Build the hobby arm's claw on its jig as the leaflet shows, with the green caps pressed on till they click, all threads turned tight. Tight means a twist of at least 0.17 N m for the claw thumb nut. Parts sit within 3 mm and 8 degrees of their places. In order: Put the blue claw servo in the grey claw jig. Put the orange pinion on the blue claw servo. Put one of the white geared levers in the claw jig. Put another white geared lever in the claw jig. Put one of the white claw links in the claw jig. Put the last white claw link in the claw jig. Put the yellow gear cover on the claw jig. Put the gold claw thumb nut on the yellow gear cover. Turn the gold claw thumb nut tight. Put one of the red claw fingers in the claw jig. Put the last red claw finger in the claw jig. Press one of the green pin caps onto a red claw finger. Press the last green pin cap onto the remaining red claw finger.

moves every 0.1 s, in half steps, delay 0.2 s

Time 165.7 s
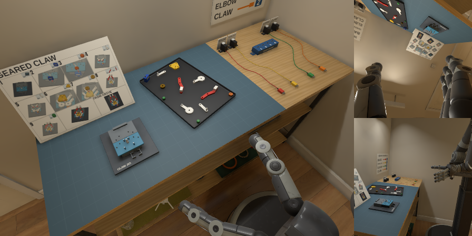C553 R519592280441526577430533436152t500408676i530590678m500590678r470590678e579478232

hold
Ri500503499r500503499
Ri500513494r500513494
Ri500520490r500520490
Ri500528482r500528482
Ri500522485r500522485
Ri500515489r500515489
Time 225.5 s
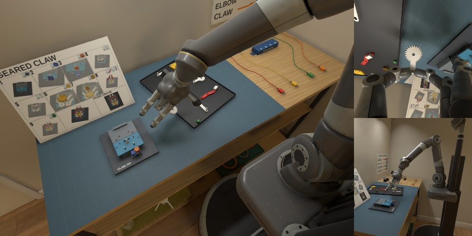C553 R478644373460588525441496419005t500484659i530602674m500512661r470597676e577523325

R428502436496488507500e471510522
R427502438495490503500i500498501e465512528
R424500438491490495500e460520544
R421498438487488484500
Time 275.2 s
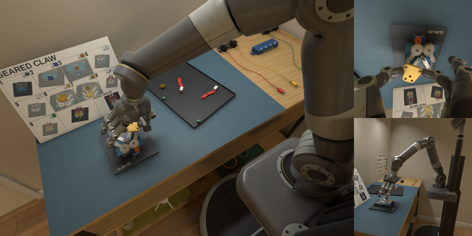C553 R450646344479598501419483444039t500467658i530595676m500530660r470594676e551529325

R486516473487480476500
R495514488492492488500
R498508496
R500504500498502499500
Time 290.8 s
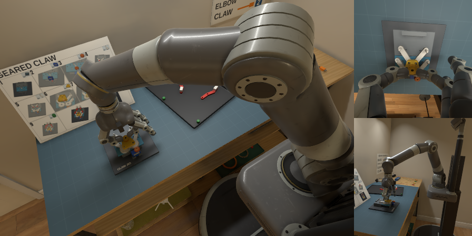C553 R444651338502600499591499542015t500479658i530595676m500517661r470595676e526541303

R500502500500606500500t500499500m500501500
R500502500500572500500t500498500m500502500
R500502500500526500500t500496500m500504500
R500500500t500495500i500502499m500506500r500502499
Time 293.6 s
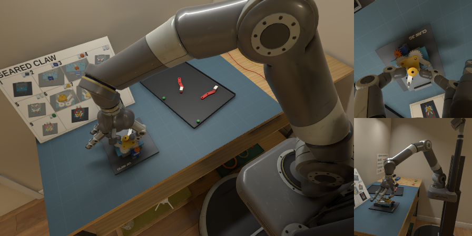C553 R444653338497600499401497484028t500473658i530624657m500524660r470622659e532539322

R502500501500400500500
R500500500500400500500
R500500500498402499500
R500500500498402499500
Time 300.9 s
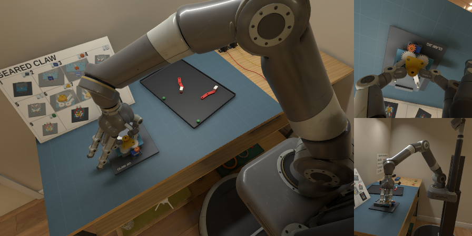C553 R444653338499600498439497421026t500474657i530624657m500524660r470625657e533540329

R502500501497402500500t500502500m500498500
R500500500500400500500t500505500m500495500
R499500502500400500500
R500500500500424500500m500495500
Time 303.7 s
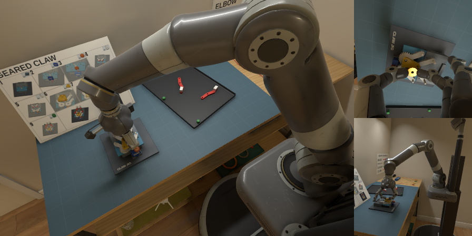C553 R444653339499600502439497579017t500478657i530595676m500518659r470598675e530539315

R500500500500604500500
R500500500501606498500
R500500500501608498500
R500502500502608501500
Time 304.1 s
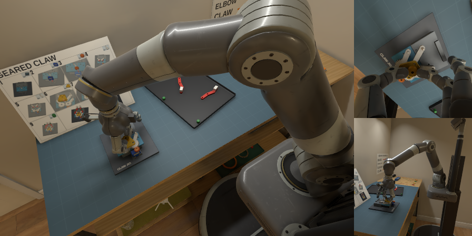C553 R444653339501600502515498599017t500478657i530595676m500518659r470595676e527540309

R500502500502608501500
R500502500501608498500
R500502500501608498500t500506498m500491496
R500500500500610500500t500503499m500496498
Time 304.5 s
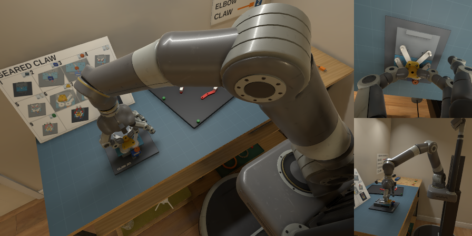C553 R444653338502600501584497554017t500478657i530595676m500518659r470595676e525542302

R500500500500610500500t500499500m500500501
R500502500501578498500t500498500m500501500
R500502500501532498500t500497500m500502500
Rt500497500m500503499
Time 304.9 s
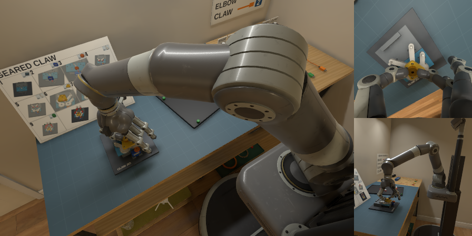C553 R444653338503600499596497472018t500477657i530595676m500519660r470595676e522545296

Rt500497500
R500500500500496500500t500499500
R500500500500464500500i500511494m500502500r500511494
R502498501499418502500i500520489r500519489
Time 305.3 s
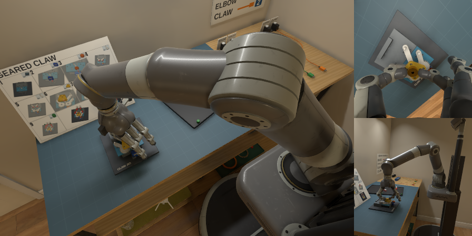C553 R444654338503600499591497458024t500474657i530595676m500522659r470595676e521546295

R502498501499394502500t500500501i500520489m500501501r500522486
R502500501500390500500i500515490r500519487
R500500500500390500500i500512491r500513491
R500498500500392500500i500509493r500507495
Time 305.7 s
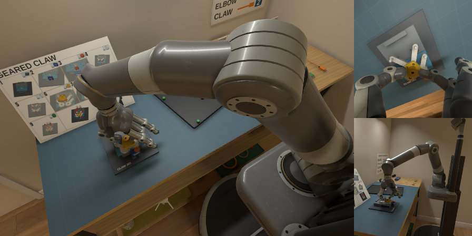C553 R444654338503600500599497510026t500474657i530611667m500524659r470611667e523543299

R500498500500392500500r500504497
R500500500498392499500i500502498
R500500500498392499500
R499500502499394502500
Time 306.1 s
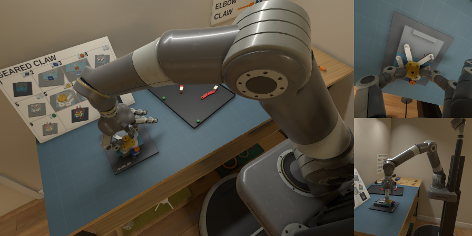C553 R444653338502600503558497582027t500474658i530624658m500524660r470624658e526541305

R500498500499396502500i500503497
R500498500500398500500i500504496
R500500500498398499500
R500500500498400499500
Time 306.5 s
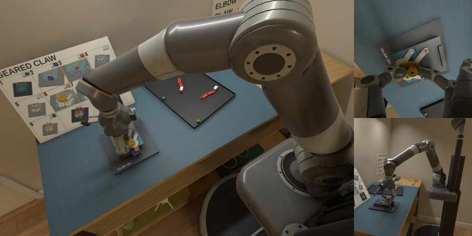C553 R444653339499600503478497597027t500474658i530621660m500524660r470625657e529539312

R502500501500400500500
R501500498499402502500i500505496
R500500500497402500500
R499498502500402500500i500503497e503502521
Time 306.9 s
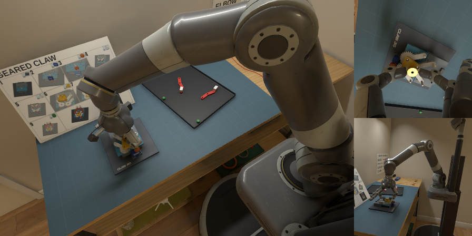C553 R444654339498600502415497552027t500474658i530622660m500524660r470625657e531539318

R500498500500402500500
R501500498500402500500
R500502500500402500500
R500500500498400499500
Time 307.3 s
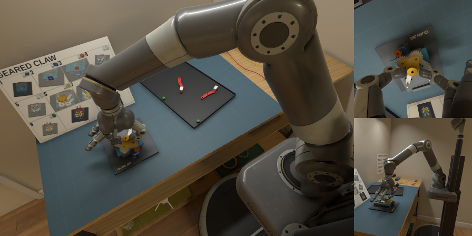C553 R444653338497600500402497478027t500474658i530625656m500524660r470625657e532539323

R501500498498400499500
R502500501500402500500
R500500500500402500500
R500500500500402500500
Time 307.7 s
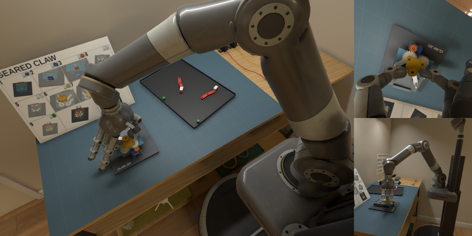C553 R444653338499600497446497416027t500474658i530625656m500524660r470625657e533540330

R500500500499402502500t500505500m500495500
R503500500498402499500
R502500501500406500500t500505500m500495500
R498500499500440500500t500499500m500498500
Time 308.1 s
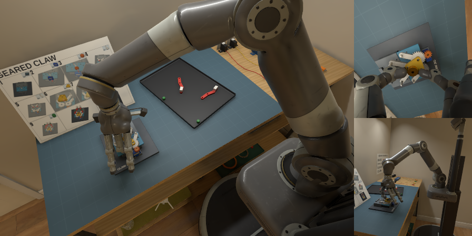C553 R444653338500600497520497402025t500474658i530625656m500523660r470625657e533542335

R501500498500480500500t500501499i500498502m500496498r500499501
Rt500503497i500493506m500491495r500495504
R500500500t500507496m500488494r500491507
R500500500500506500500i500493506m500490495r500492507
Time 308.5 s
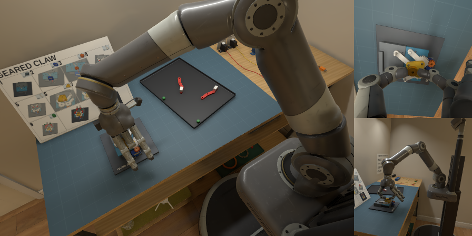C553 R444653338502600498562497422020t500476658i530625657m500520660r470625657e533544338

R500500500500540500500t500507497i500492506m500489495r500492506
R500500500500578500500i500492506r500492506
R498498499500596500500i500492506r500492506
R499500502500600500500i500492505r500492505
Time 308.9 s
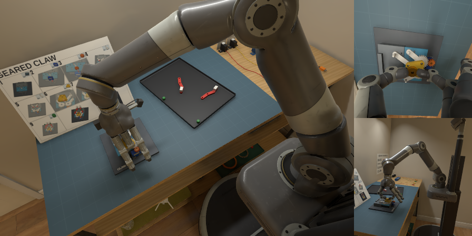C553 R444654338502600497551497414017t500478657i530617664m500518659r470616664e533544338

R499500502500600500500i500492505r500493504
R500500500500600500500i500493504r500497502
R500500500500598500500i500493504r500496502e496492468
R499500502501598498500i500494503r500495502
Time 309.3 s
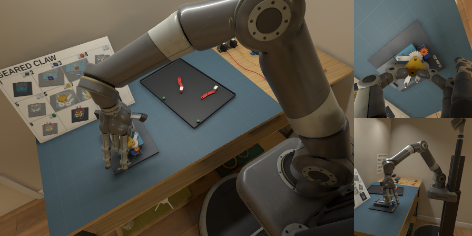C553 R444654338499600497477497403017t500478657i530607671m500518659r470606671e533541333

R499500502501598498500i500495502r500497501
R500500500500598500500i500496502r500497502
R500500500500598500500i500496502r500495502
R502500501500600500500
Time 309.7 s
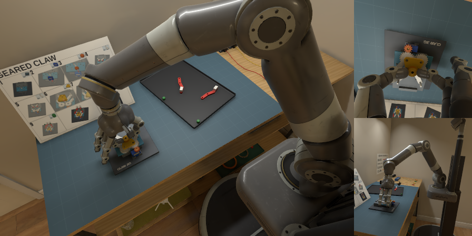C553 R444654338498600499415498447017t500478657i530599674m500518659r470601674e532540326

R502500501500600500500i500497501r500498501
R502500501500598500500r500498501
R502500501500598500500
R502500501502600501500
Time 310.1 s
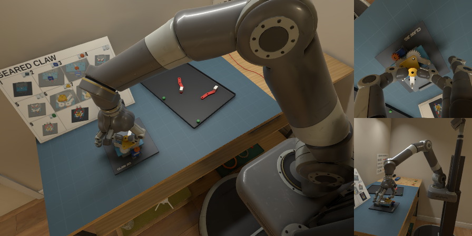C553 R444654338498600500402498521017t500478657i530596676m500518659r470596676e531539320

R502500501501600498500
R502500501500602500500
R500500500500604500500
R502500501500604500500
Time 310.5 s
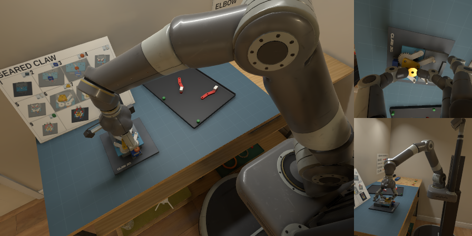C553 R444653339499600502445498584017t500478657i530594676m500518659r470595676e529539314

R500502500501604498500
R501500498503606500500
R501500498502608501500
R501500498500608500500
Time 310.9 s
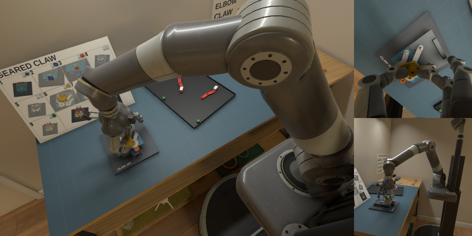C553 R444654339501600502524497597017t500478657i530594676m500518659r470595676e527541308

R500502500500608500500e483512467
R500500500501608498500
R501500498501608498500t500505498m500492497
R500502500500612500500t500501499m500498499
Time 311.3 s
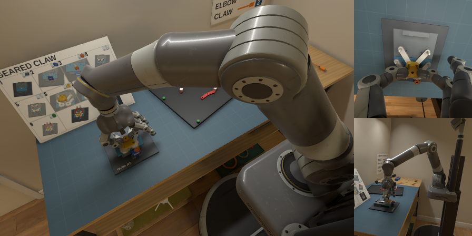C553 R444654339503600501588497547017t500478657i530594676m500518659r470595676e524542302

R500500500502602501500t500499500m500501500
R500500500501558498500t500497500m500502500
R500500500500518500500t500496500m500503500
R500500500500502500500
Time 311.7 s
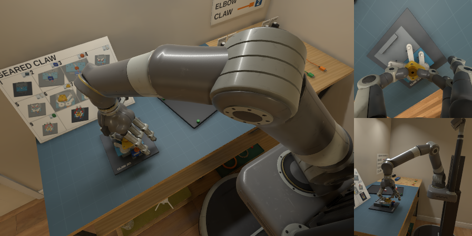C553 R444654338503600499594497466019t500477657i530594676m500519660r470595676e522545295

R500500500t500498500
Ri500511494m500502500r500511494
Ri500519489r500517491
Ri500520488r500519489
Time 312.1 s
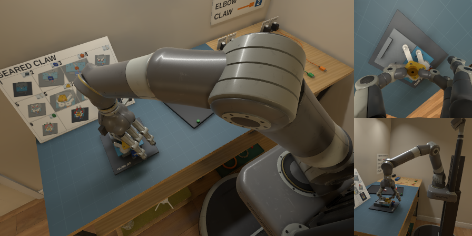C553 R444654338503600498591497458025t500474657i530594676m500522660r470595676e521546295

R500500500500468500500i500519488r500516489
R502500501500420500500i500513490r500512491
R502498501499394502500i500508493r500510492
R500498500499392502500i500503497r500507494
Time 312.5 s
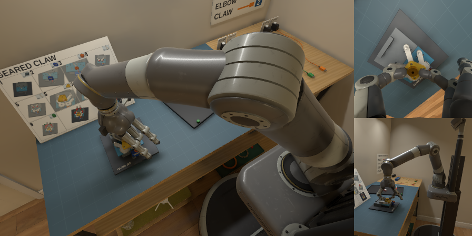C553 R444654338503600499595496468027t500473657i530615664m500524660r470614666e521545295

R500500500500392500500i500503497
R500500500500392500500i500503497
R502500501500392500500i500503497
R502498501500392500500i500503497
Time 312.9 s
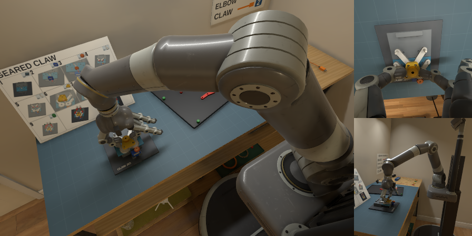C553 R444654338503600501587497549027t500473657i530619662m500524660r470624658e524542302

R501498498497392500500i500503497
R500500500497394500500
R499500502500398500500
R500498500500398500500
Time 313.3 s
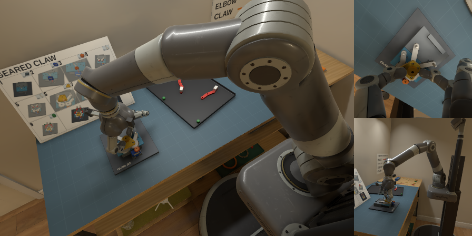C553 R444654338501600503521497598027t500473657i530617664m500524660r470624657e527540308

R501498498500398500500i500506495
R500500500499398502500
R500500500497400500500
R500500500498402499500i500505496
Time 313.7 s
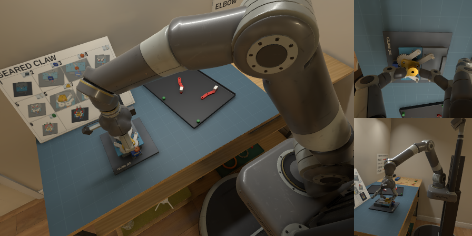C553 R444654338499600503443497582027t500473657i530616665m500524660r470624657e530539314

R500500500500402500500i500505496
R500500500500402500500i500505496
R500498500500402500500i500504496
R500498500500402500500i500503497
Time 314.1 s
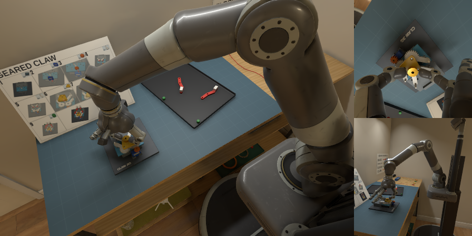C553 R444654338497600501402497519027t500473657i530620661m500524660r470624657e532539321

R500500500500402500500
R500502500498402499500
R501502498498400499500e500508521
R503500500499400502500
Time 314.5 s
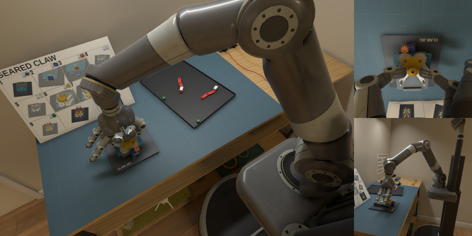C553 R444653338498600499417497445027t500473657i530624657m500524660r470624657e533540327

R500498500499402502500
R500500503500402500500
R500502500500402500500t500505500m500495500
R501498498500402500500
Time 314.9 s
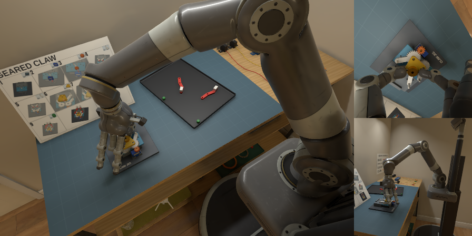C553 R444653338499600497480497402027t500473657i530624657m500524660r470624657e533541332

R502498501500404500500m500495500
R500502500500436500500t500499500m500495500
R500502500500478500500t500502499i500499501m500494497r500499501
Rt500507497i500493506m500487493r500493506
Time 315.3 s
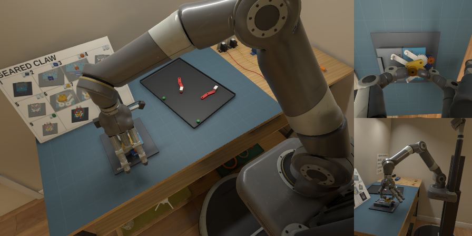C553 R444653338501600497554497416020t500477657i530624657m500520660r470624657e533543338

Rt500512494m500480488
R500500500501504498500t500512494i500492506r500492506
R500500500501536498500t500513494i500492506m500479489r500492506
R500500500500578500500i500492506r500492506
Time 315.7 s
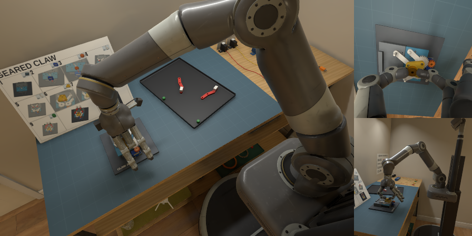C553 R444653338502600498562497421017t500478657i530620661m500518659r470620661e533544338

R500500500500598500500i500492505r500492505
R500502500500602500500i500492505r500492505
R500502500500604500500i500492505r500492505
R500502500500604500500i500492505r500492505
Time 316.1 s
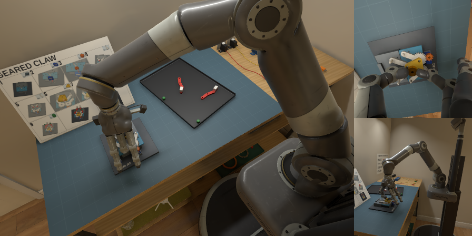C553 R444653338501600497516497401016t500478657i530611668m500518660r470611668e533542335

R502502501500602500500i500492505r500492505
R502502501500598500500
R502502501500598500500
R502502501500598500500
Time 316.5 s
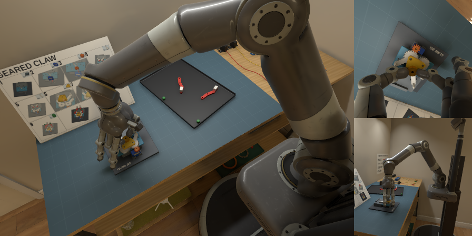C553 R444653338499600498440497420016t500478657i530601673m500518660r470601673e533540329

R502502501500598500500
R502502501500598500500
R502502501500596500500
R502502501500598500500e492498467
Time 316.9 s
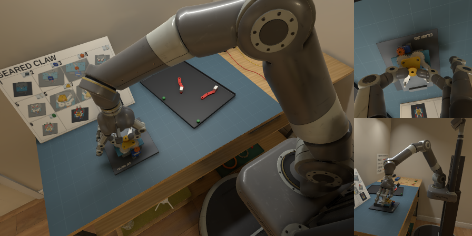C553 R444653338497600500401497484016t500478657i530598675m500518660r470598675e532539324

R502502501500602500500
R503502500500604500500
R503502500501602498500
R503502500501602498500
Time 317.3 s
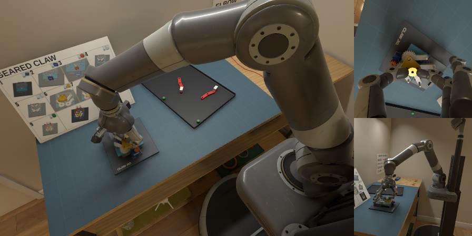C553 R444653338498600501418498557016t500478657i530598675m500518660r470598675e531539317

R503502500500602500500
R503502500500602500500
R503502500501606498500
R503502500501608498500
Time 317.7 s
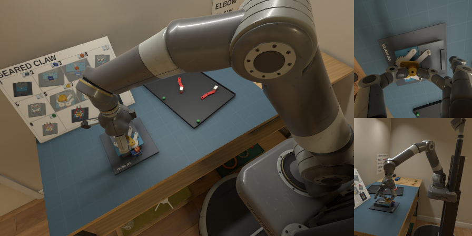C553 R444653339500600502484498599016t500478657i530598675m500518660r470598675e528540311

R501502498501608498500
R501502498503602500500
R501504498502596501500
R501504498500590500500
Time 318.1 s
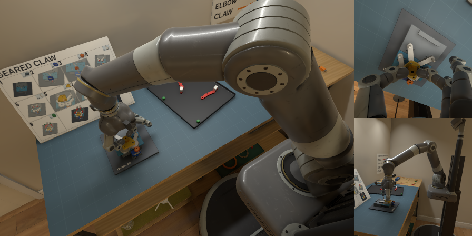C553 R444653339502600502563497578016t500478657i530598675m500517660r470598675e526541305

R500504500500582500500
R500504500501572498500
R501504498501560498500
R500504500500540500500
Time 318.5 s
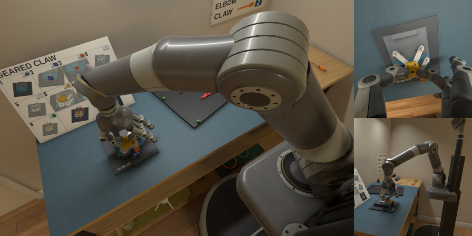C553 R444653339503600501598497520016t500478657i530598675m500518660r470598675e524543300

hold
hold
R500500500500500500500
hold
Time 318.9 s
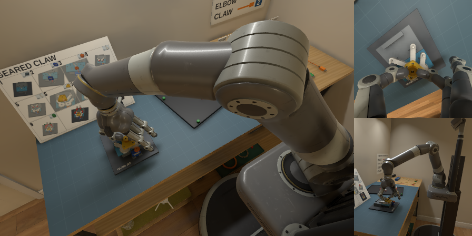C553 R444653338503600500599497490017t500478658i530598675m500518660r470598675e523544298

hold
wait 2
R500502500t500507496m500488494
R500504500500504500500t500501500m500498500
R500506500t500499500m500501500
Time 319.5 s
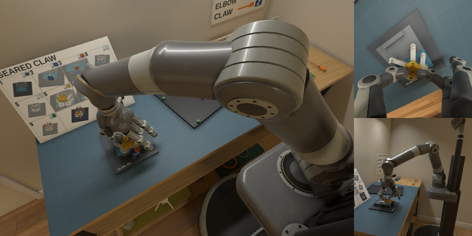C553 R444653338503600500600497491017t500478658i530598675m500518660r470598675e523544298

Rt500497500m500503500
R501506498498500499500t500496500m500504500
Rt500495500m500504500
Rt500496500m500503500
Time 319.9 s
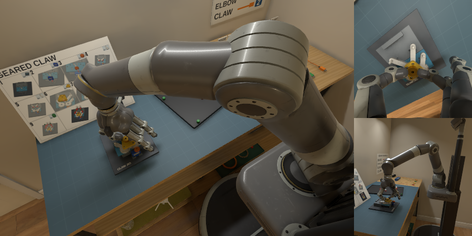C553 R444653338503600500599497489021t500476657i530598675m500520660r470598675e523544298

Ri500502499m500502500r500502499
R500498500t500500501i500514492r500514492
R500492500i500520487r500515491
R502484501t500506501i500523483m500496500r500523483
R506470505502496504500t500504499i500514489m500494498r500515488
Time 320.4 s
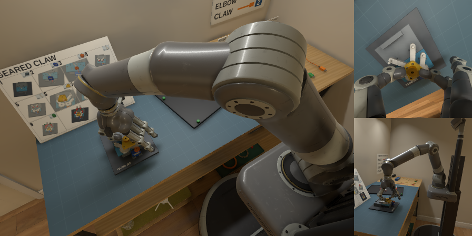C553 R444654338503600499599497490028t500472657i530602674m500524660r470602674e522544298

R514460512504490511500t500504500i500509492m500497500r500512490
R536466526509476523500t500503498i500502498m500495497r500506494e571448497
R557480541515464534500t500500501i500501498m500500501r500504496
R571490550523456535500t500501499i500501500m500497499r500502498
